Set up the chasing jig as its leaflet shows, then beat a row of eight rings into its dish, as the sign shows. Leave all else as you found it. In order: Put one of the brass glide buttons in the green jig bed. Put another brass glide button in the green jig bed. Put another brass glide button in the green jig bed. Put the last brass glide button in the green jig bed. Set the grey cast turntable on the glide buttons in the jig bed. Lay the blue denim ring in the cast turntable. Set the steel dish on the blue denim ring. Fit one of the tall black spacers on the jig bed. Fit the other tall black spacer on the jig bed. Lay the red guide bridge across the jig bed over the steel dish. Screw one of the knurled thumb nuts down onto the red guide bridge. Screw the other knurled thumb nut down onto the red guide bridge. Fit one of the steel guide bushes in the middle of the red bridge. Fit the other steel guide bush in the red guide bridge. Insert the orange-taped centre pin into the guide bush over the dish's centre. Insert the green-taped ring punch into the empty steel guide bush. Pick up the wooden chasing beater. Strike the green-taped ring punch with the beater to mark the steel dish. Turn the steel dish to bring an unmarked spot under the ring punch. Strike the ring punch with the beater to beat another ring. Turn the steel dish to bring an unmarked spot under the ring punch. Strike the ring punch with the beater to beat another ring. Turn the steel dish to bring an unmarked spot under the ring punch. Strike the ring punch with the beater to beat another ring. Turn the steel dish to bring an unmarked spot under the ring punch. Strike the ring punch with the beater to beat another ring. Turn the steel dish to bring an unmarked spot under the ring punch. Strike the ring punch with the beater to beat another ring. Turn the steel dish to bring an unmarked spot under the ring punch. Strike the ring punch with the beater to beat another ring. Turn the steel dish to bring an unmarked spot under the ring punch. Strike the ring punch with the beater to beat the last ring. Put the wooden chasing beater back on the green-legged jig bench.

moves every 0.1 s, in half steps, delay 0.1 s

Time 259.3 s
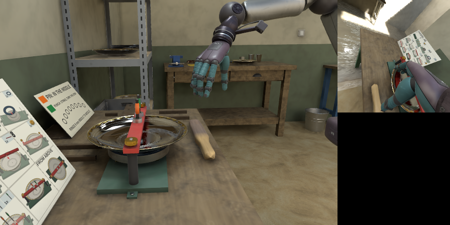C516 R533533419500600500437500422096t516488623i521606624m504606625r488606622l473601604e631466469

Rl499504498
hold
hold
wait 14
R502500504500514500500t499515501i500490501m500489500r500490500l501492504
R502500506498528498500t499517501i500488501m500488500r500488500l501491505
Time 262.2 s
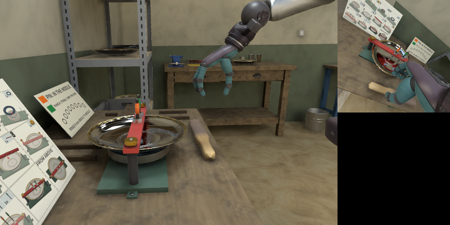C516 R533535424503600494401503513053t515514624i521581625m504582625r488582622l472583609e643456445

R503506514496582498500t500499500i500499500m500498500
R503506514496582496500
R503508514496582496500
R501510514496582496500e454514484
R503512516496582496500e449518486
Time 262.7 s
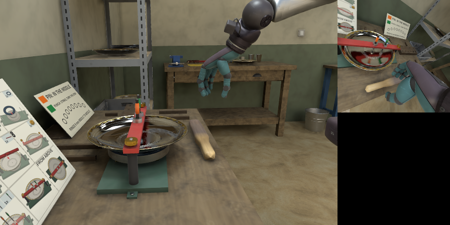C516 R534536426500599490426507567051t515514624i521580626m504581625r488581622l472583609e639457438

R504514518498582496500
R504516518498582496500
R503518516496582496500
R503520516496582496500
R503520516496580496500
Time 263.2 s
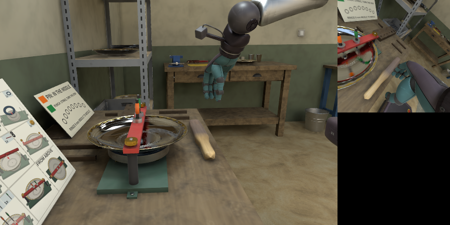C516 R534540430495599488479511597052t515514624i521580626m504580625r488581622l472583609e628461434

R503518514496580496500
R503518512496580496500
R503518510496580496500
R503518508496580494500
R503518508496580494500e442544503
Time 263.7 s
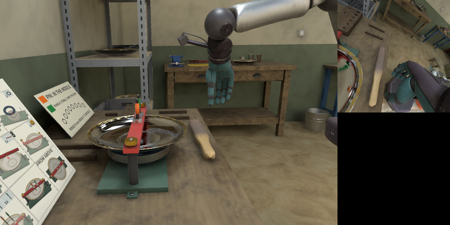C516 R534544432491599489538513591052t515514624i521580626m504580625r488581622l472583609e615468431

R501522510496580496500
R501542512496574496500
R497568512498566498500
R493596509498556498500
R490610503500546500500
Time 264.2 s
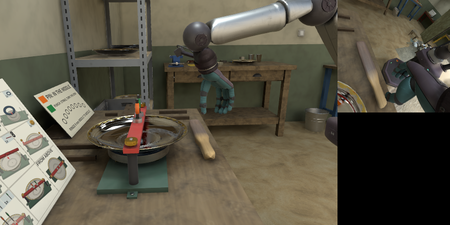C516 R533554434489599493581514557052t515514624i521580626m504580625r488581622l472583609e604477431

R490600499500536500500
R494576499500526500500
R496542498
R500518500
hold
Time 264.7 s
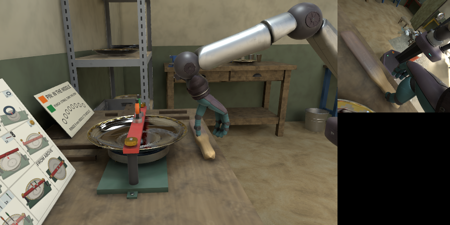C516 R531571434488599495592513538052t515514624i521580626m504580625r488581622l472583609e596487431

hold
hold
R500514500
R498528500
R496538498
R496538498e484520505
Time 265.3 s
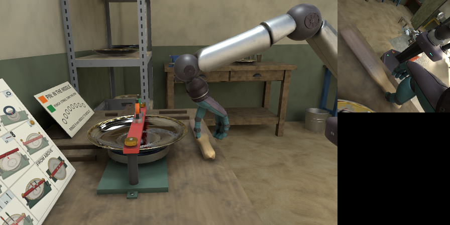C516 R531573434488599495592513538052t515514624i521580626m504580625r488581622l472583609e595488431

R496536498500502502500
R498532500
R498522502
hold
hold
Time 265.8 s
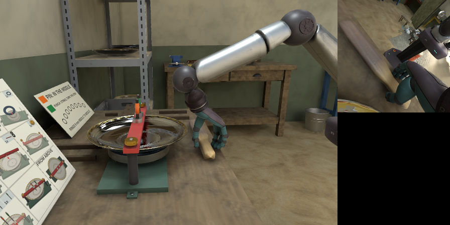C516 R530581433487599495592514537052t515514624i521580626m504580625r488581622l472583609e592491432

hold
Rt500505500i500495500m500495500r500495500l500496500
R502496500
R502498500i500495500m500495500r500495500l500496500
Rt500504500i500494500m500495500r500494500l500496500
R502500502t500504500i500494500m500495500r500494500l500496500
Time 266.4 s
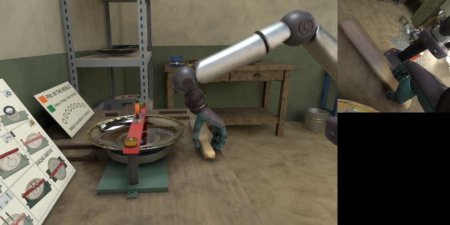C516 R530581433487599495592514537042t515518624i521575626m504576625r488577622l472579609e592491432

Ri500499500m500495500r500494500l500496500
Rt500499500m500495500r500494500l500496500
R504500502500498500500m500495500r500494500l500496500
R512500503500490500500m500495500r500494500l500495500
R522498504498480500500m500495500r500494500l500495500
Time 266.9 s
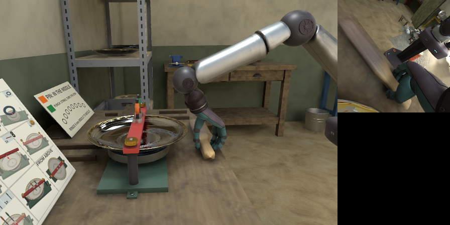C516 R530581433487599495592514537037t515518624i521573626m504568625r488567622l472572609e592491432

R539498509498468500500m500495500r500494499l500495500
R551498512500456500500t500503500i500498500m500499500r500500499l501496500
R557498515500448500500t501516497i500492498m500498498
R558498517500444500500t502529493i500486497m500495497
R556498519500442500500t503534489i500484495m500491496
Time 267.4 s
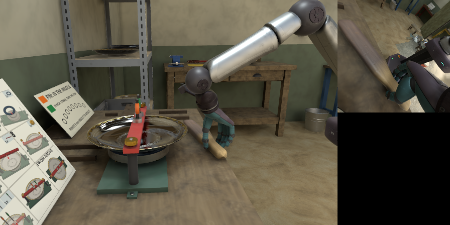C516 R537581435488599492580514558034t515518624i521570625m504564626r488562621l473565609e599483431

R552498520500442498500t502531490
R550498524500442498500t501524494i499485497r500498500l500498500e549456512
R548498526500442500500t500521495i499486497e550458516
R549498530500444500500m501490497e552460518
R549498530500450500500t501525493i499485496m501489496
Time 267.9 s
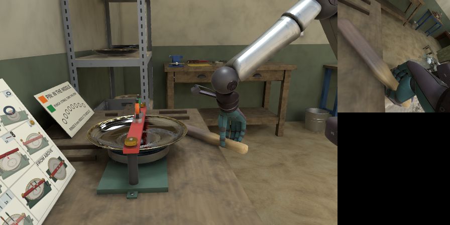C516 R548581439493599487548514587031t515522624i521570625m504565625r488562621l473564609e610472433

R540498527500460500500t502529491i499484495
R530498520500470500500t501526493i500486496
R517498511500482500500t502528492i500484496
Rt501522495i500488497m500490497
R502498502t501523494i500487497
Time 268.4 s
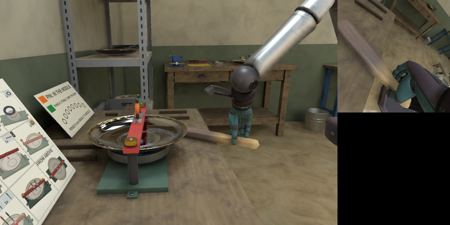C516 R556581444497599486521514597031t516522624i521570625m504565626r488561621l473563609e618466435

Rt500522494m500490496
hold
hold
hold
hold
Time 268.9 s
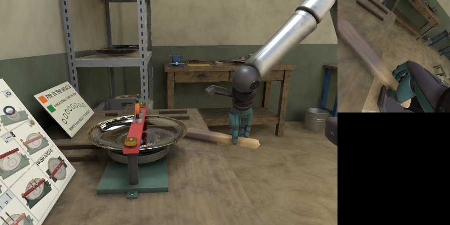C516 R556581444498599486520514597031t515521624i521570626m504565626r488561621l473563609e618466435

R500498504
hold
hold
Rr500498499
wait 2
Rt501511498i499494499m500495498r500499500
R502496500t500501500i500501500m500500501r500501500
Rt500498500i500502500m500502500r500503500l500502500
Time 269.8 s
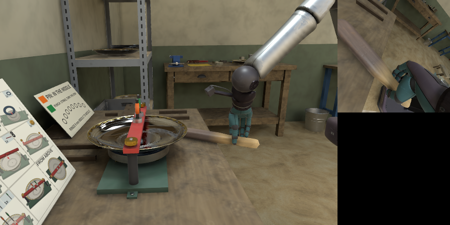C516 R556581445497599486520514597032t515521624i521570626m504565626r488561621l473563609e618466436

R502498500t500496500i500504500m500504500r500505500l500505500
R502500502t500491500i500510500m500512499r500514500l499515500
Rt500488500i500513500m500517499r500519501l499518500
Rt500493500i500508500m500513499l500516500
R502502502502500500500t500498500r500508500
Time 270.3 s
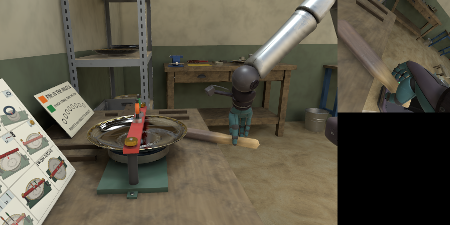C516 R556581444497599486520514597057t515510624i521582626m504580626r488579622l472580610e618466436

R502508502510500499500
R504516504520502496500t500501500r500501500
R504530506533506491500r500501500
R507542507545506488500
R509550509553508487500
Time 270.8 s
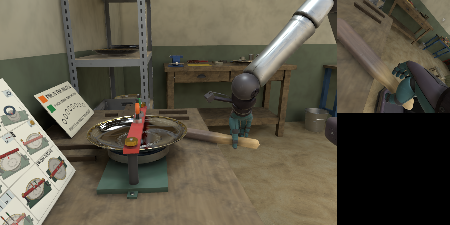C516 R557585446501600499522501597059t515510624i521583626m504584625r487584622l472586610e615469432

R509552509555508487500
R509546509551506488500e433580437
R507540507543506490500
R507530507532504493500
R504522506522504496500
